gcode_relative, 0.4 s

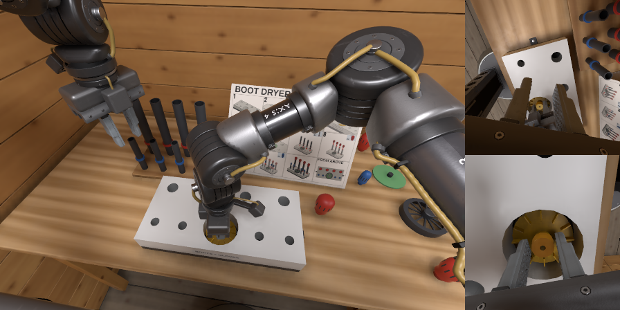R 348 73 66, 0 0 -100, -99 -15 0, 33. L 411 270 307, 0 0 -100, 88 -47 0, 28. Base. Camera 129 12 579, 68 10 -73, 14 -99 0

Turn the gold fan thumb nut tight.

T1 G91 G1 X0.3 Y0.1 Z0.0 A-0.2 B-0.4 C44.9 S32.6
